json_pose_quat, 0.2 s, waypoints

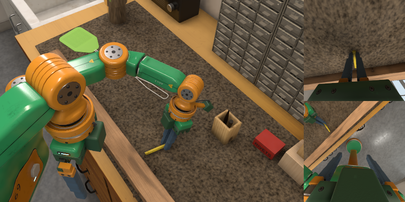R 278 15 300, 0 0 -100, 0 -100 0, 80. L 390 252 19, -22 -14 -97, 59 -81 -2, 9. Camera 432 -201 790, -11 61 -78, 98 17 -1
{"right": {"position": [0.278, 0.015, 0.300], "rotation": [0.000, 1.000, 0.001, -0.001], "gripper": 0.080}, "left": {"position": [0.390, 0.252, 0.019], "rotation": [0.033, 0.943, 0.307, -0.125], "gripper": 0.009}}

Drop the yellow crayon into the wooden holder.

{"right": {"rotation": [0.001, 1.000, 0.001, -0.001]}, "left": {"position": [0.389, 0.254, 0.018], "rotation": [0.033, 0.943, 0.307, -0.126], "gripper": 0.000}}
